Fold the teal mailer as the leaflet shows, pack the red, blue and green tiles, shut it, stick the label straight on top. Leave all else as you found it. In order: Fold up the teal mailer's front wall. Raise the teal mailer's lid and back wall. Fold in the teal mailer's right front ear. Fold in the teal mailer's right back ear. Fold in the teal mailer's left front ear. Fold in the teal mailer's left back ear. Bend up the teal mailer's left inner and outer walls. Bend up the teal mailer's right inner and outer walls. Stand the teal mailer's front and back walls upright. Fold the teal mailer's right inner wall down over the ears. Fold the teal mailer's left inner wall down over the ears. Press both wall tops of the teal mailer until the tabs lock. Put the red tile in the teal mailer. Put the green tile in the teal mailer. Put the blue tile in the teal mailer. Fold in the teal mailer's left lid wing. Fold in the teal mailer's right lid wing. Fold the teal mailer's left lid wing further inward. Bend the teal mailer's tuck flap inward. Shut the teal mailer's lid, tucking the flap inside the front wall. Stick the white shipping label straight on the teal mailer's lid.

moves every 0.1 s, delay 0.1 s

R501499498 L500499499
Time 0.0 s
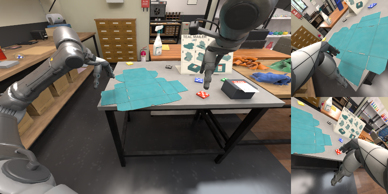C537 R555546346500600500537500593104t509490633i525612635m507613635r489613631e621512281 L448570381500600500463500407104t509510633i525388635m506387635r489387631e376569318 E522537

E490503
R500499499 L501499498 E467509
E440517
E425521
E432519
hold
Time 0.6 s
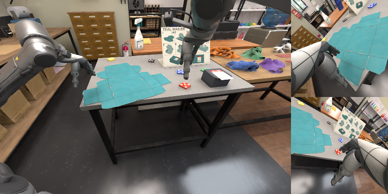C539 R538545352500600500524500597104t509490633i525612635m507613635r489613631e612511298 L427569372500600500476500403104t509510633i525388635m506387635r489387631e365568299 E514539

hold
hold
hold
hold
hold
hold
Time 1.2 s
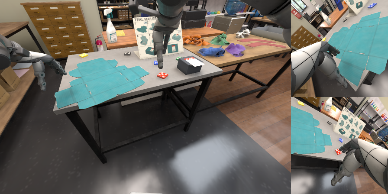C542 R513544358500600500504500600104t509490633i525612635m507613635r489613631e597510319 L401568356500600500495500400104t509510633i525388635m506387635r489387631e354567272 E503542

L501498499
R501496499e500498501 L501495499e501497501
R501491499e500493501 L501491499e501493501
R501486498e500488501 L501486499e500488501
R501482498e500484500 L501482498e500484501
R501478499e499481500 L500477499e500480502
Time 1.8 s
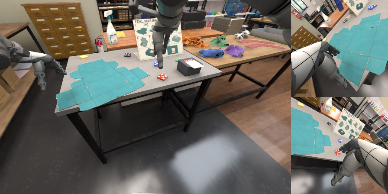C542 R513544358500600500504500600104t509490633i525612635m507613635r489613631e597510319 L401568356500600500495500400104t509510633i525388635m506387635r489387631e354567272 E503542

R502474499e499479500 L501473499e501477503
R502474499e499478500 L501473499e501476503
R501476499e499479501 L501476499e500478501
R501479499e499481501 L501478499e500480501
R501480499e499482501 L500480499e501481501
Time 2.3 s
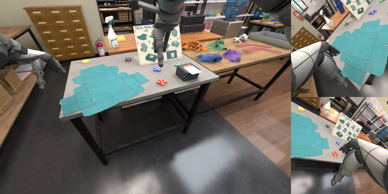C542 R513542358500600500504500600104t509490633i525612635m507613635r489613631e597510319 L401566356500600500495500400104t509510633i525388635m506387635r489387631e354567273 E503542

R501480498e500482501 L501479499e501481501
R501478498e499480501 L501477498e501479501
R501478499e499480501 L501477498e501480501
R501477499e499480501 L501477498e501480502
R501479499e500480501 L501478499e501480502
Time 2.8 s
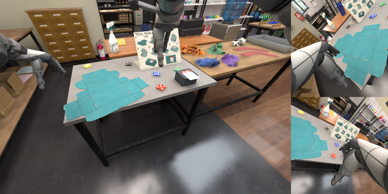C542 R513542358500600500504500600104t509490633i525612635m507613635r489613631e597510319 L401566356500600500495500400104t509510633i525388635m506387635r489387631e354567273 E503542

R501478498e500479501 L501477499e501478501
R501477498e500478501 L501477499e500477501
R501476498e499478501 L501476499e500477501
R501476499e499479501 L501476498e501478502
R502476499e499479501 L501476498e501478502
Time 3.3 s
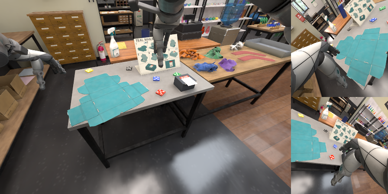C542 R513542357500600500504500600104t509490633i525612635m507613635r489613631e597510319 L401567356500600500496500400104t509510633i525388635m506387635r489387631e354567272 E503542

R502477499e500479501 L501476499e501478502
R501476499e499478501 L501476499e501477502
R501477499e499479501 L501477499e501479501
R501478498e499479501 L501477498e501479501
R501478498e500479501 L501477498e501478502
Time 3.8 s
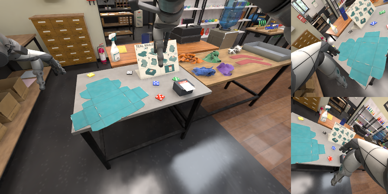C542 R513543358500600500504500600104t509490633i525612635m507613635r489613631e597510319 L401567356500600500495500400104t509510633i525388635m506387635r489387631e354567272 E503542

R501476498e499478501 L501476499e501477502
R501476499e499478501 L501476499e501477502
R501478499e500479501 L501477499e501479501
R501482498e500481502 L501482498e501482500
R502487498e500487501 L501487498e501487500
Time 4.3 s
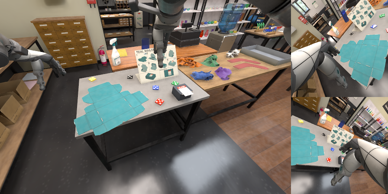C542 R513543358500600500504500600104t509490633i525612635m507613635r489613631e597509319 L401567356500600500496500400104t509510633i525388635m506387635r489387631e354566272 E503542

R501492499e500493501 L502492498e501492501
hold
R501498499
hold
hold
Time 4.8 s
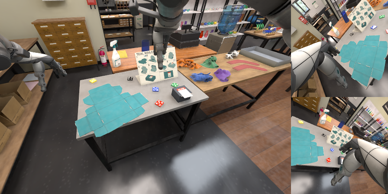C542 R513545357500600500504500600104t509490633i525612635m507613635r489613631e597510319 L401569356500600500495500400104t509510633i525388635m506387635r489387631e354567272 E503542

hold
B502496504
L501498499 B507488515
B514477528
B521467541
B527458551
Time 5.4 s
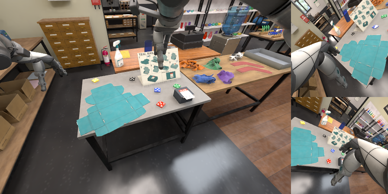C542 R514544358501600500504500600104t509490633i525612635m507613635r489613631e599510320 L402569356500600500495500400104t509510633i525388635m506387635r489387631e356567273 E503542

B532451560
B535447566
B537445570
B537445569
B535448566
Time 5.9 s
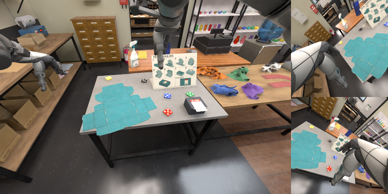C542 R513544358500600500504500600104t509490633i525612635m507613635r489613631e597510319 L401568356500600500495500400104t509510633i525388635m506387635r489387631e354567272 E503542

B531453560
B526459551
B520467540
B514477528
B507489514
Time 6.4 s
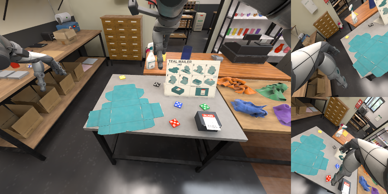C542 R513545357500600500504500600104t509490633i525612635m507613635r489613631e596510318 L401568355500600500496500400104t509510633i525388635m506387635r489387631e353567271 E503542

hold
hold
hold
hold
hold
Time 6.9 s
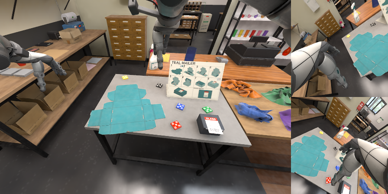C542 R513544357500600500504500600104t509490633i525612635m507613635r489613631e598510319 L401568355500600500496500400104t509510633i525388635m506387635r489387631e355567272 E503542

hold
hold
hold
R500499498
Ri499500500m500497500
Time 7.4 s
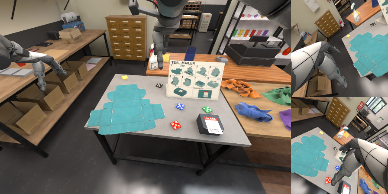C542 R513544357500600500504500600104t509490633i525612635m507613635r489613631e597510319 L401568356500600500495500400104t509510633i525388635m506387635r489387631e354567272 E503542

Ri497500500m499479497r499486501
Ri494500500m499449481r499458493
Ri493500499m500441454r500435464
Rm501459451r501448445
Rm501485466r502474453
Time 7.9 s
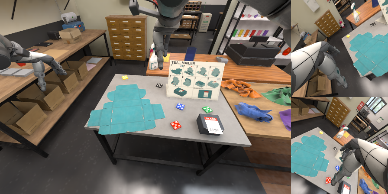C542 R513545358500600500504500600081t509490633i519612635m505562615r487568622e597510319 L401568356500600500496500400104t509510633i525388635m506387635r489387631e354567272 E503542

hold
Rm500500496r501499493
Rr500501495
Rr500501496
R500500498499500501500
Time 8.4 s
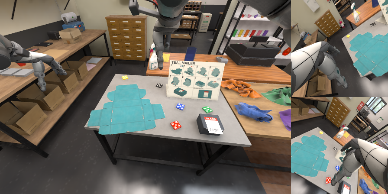C542 R513544358500600500504500600074t509490633i517612634m506547581r490543574e597510319 L401568356500600500495500400104t509510633i525388635m506387635r489387631e354567272 E503542

R495503496498500504500
R488508493495499509500e501509503
R481512490491499514500e502512504
R474514486488499520500e503519506
R467513482484500525500e504524507
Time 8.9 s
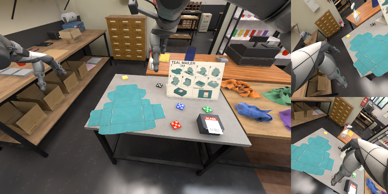C542 R508547355489599492503508600074t509490633i517612634m506547581r489544571e598513320 L401568356500600500495500400104t509510633i525388635m506387635r489387631e354567272 E503542

R462509479479502530500e506528507
R458502478474505535500e507533507
R457493478470508540500e506539507
R460482483464512543500e509543505
R466469493458516545500e508546504
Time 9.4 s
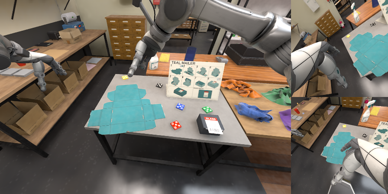C542 R485549344439569461494546589074t509490633i517612634m506547581r489544571e600527323 L401568356500600500495500400104t509510633i525388635m506387635r489387631e354567272 E503542

R476459506452520547500e510549501
R489454518444523547500e511552499
R505453519434522545500e514551494
R517458508426517540500e519544489
R525473502421512534500
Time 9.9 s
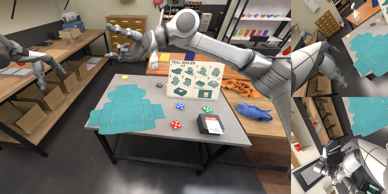C542 R473525348409467475461587529074t509490633i517612634m506547581r489544571e605549323 L401568356500600500496500400104t509510633i525388635m506387635r489387631e354567272 E503542

R531493514417512531500
R536517537414515530500
R540544553415518529500
R542568554418520527500
R543586542421521525500
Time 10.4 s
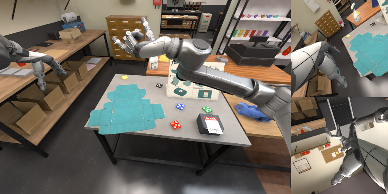C542 R490526366443460572418522448074t509490633i517612634m506547581r489544571e616566315 L401568356500600500495500400104t509510633i525388635m506387635r489387631e354567272 E503542

R541596525425522522500e511538477
R539601509430524519500e510535477
R536599496436525516500e509530478
R534595486443525513500
R531585480450524509500
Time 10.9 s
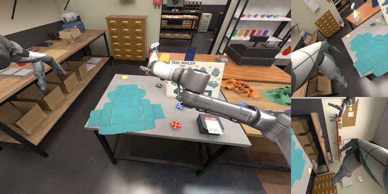C542 R511579379475558578414450510074t509490633i517612634m506547581r489544571e622585303 L401568356500600500495500400104t509510633i525388635m506387635r489387631e354567272 E503542

R529575477457523506500
R526563476464520503500
R522551477472517501500
R517538480479513500500
R512525485485510500500e499509494
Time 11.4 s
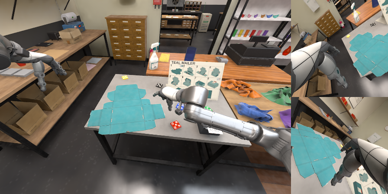C542 R526618366487595527435472570074t509490633i517612634m506547581r489544571e625595294 L401568356500600500495500400104t509510633i525388635m506387635r489387631e354567272 E503542

R508514491491506499500
hold
R501500498
hold
hold
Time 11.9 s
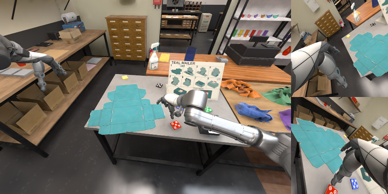C542 R529625362490599514442483580074t509490633i517612634m506547581r489544571e625597292 L401568356500600500496500400104t509510633i525388635m506387635r489387631e354567272 E503542

hold
hold
R501498499
R502498498
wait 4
Li499500500m500503500
Li497500500m499521497r499514501
Li494500500m499551481r498542493
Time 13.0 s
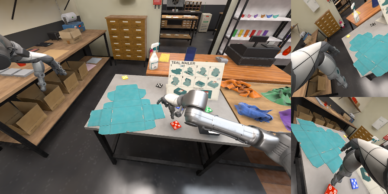C542 R529625362490599514442483579074t509490633i517612634m506547581r489544571e625597292 L401568356500600500496500400104t509510633i525388635m506388635r489387631e354567272 E503542

Li493500500m500559454r500565465
Lm501541451r501552445
Lm501515466r502526453
hold
Lm500500496r501501493
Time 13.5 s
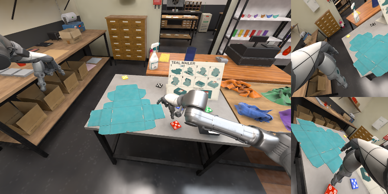C542 R529625362490599514442483579074t509490633i517612634m506547581r489544571e625597292 L401568356500600500496500400073t509510633i517389635m506452588r488456588e354567272 E503542

Lr500500495
R500500499t500503501i499495502 L502499499t500497500i499501500
R494512498t501506501i499490502 L509508505500504500500t501494501i499505501
R486527497t502509500i500487501 L518521514501510501500t501491500i499507500
R478542496t502511500i500488500 L526532522501515501500t502490500i500507499
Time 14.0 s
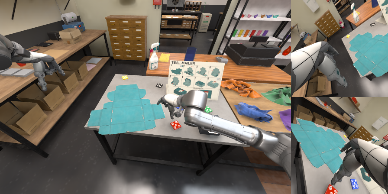C542 R528626362490599514442483579069t509493634i516608635m506547581r489544571e624598292 L402570357500600500493500400068t509507633i516394636m506453580r489457572e354568273 E503542

R474549496t501510500i500491498 L532538527501517500500t501491500i500506499
R474549495t502510498i500491495 L534541528502518500500t500496500i500501499
R478542495t502510495i500491492 L535542528502519501500t500497500i500503500
R486525496t502510491i500491490 L535542527502519501500t500495500i500505500m500500499r500500499
Rt502510490i500491493 L536541527503519500500t500499500i500501500m500501500
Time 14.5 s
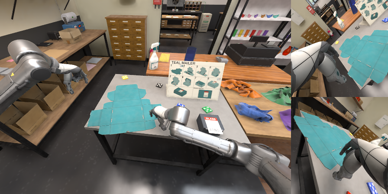C542 R516650360490599513442483580042t512510632i516589631m506547581r489544571e611615288 L417590370499600501464501407053t511496634i516401635m506453580r489457572e362580283 E503542

R500500499t502510493i501490496 L536542528503519500500i501500500
R501499499t502509497i501491499 L536542529502519500500t500501500i500499500
Rt501507499i500497500 L535542528502519501500r500500501
Ri501497500 L534542528502519501500m500499500
Rt500504500i500498500 L534541528502519500500
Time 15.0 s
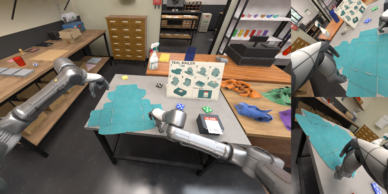C542 R514652359490599514442483580022t515523622i517576624m506547580r489544571e610617287 L433610384499600504437502422050t511495634i516403635m506454580r489457571e375591296 E503542

Rt499497501i501493498m500500499r500500499 L535541528502519500500
Rt500499500i500499500m500499500r499500500 L535542528503519500500
Rt500502500m501500500r500500501 L535542529503519501500
Rm500500501r500500501 L534541529502519501500
L534540528502519501500
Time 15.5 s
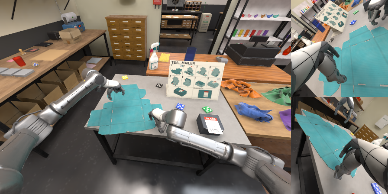C542 R514652359490599514442483579019t515525623i518573623m507547580r489543571e610617287 L453634401499600507413503451050t511495634i516403635m506453580r489457572e394596309 E503542

L531537525502517500500
L526531521502514500500
L516519513502509500500
L507506504
hold
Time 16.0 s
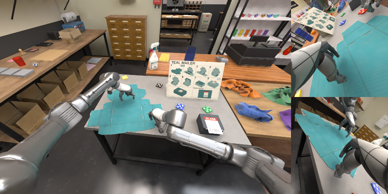C542 R514652359490599514442483580016t516528623i518574624m507547581r489543572e609617286 L466652414501600508403503477050t511495634i516403635m506453580r489457572e417594323 E503542

hold
hold
hold
hold
R500500500 L501498498
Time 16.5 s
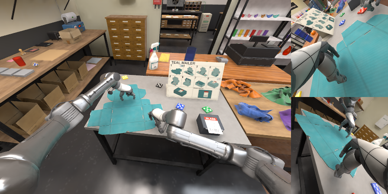C542 R514652359490599514442483579016t516528623i518574624m507547581r489543572e610617287 L467652414501600509403503477050t511495634i516403635m506453580r489457572e418594323 E503542

hold
hold
hold
R502507500500510500500 L500512498
R503516500500520500500 L501525498
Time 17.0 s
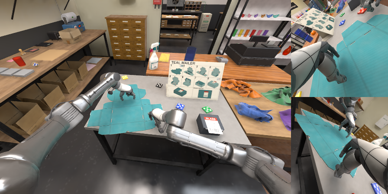C542 R514653360490599514443483580016t516528623i518574624m507547581r489543572e609617287 L467652414501600509403503477050t511495634i516403635m506453580r489457572e418594323 E503542

R503520500500523500500 L501528498
R502518500501519500500e476522486 L500520499
R501515501501511499500 L499515498
R499514503
R497508506
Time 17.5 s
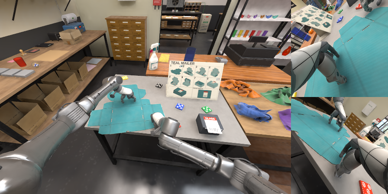C542 R515661361494598517469482593016t516528623i518574624m507547581r489543572e599628281 L467660416499600510403502477052t511497633i516404635m506453580r489457572e423595326 E503542

R495503507 Lt500497501
R495501507
R495501507 Lt500496501
R496501505
R497500503
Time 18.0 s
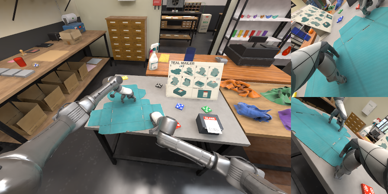C542 R514662364495599516468483593021t515523623i518574624m507547581r489543572e596628283 L467660416499600510403501477052t511497634i516404635m506453580r489457572e423595326 E503542

R498498502502501501500t501506499 Lt501495501
R499496502504501502500t501507499 Li501499500
R499494502506500502500t502509499 Lt501494501
R499493501507500502500t502510498
R498491500509500503500t502511498 Lt501494501
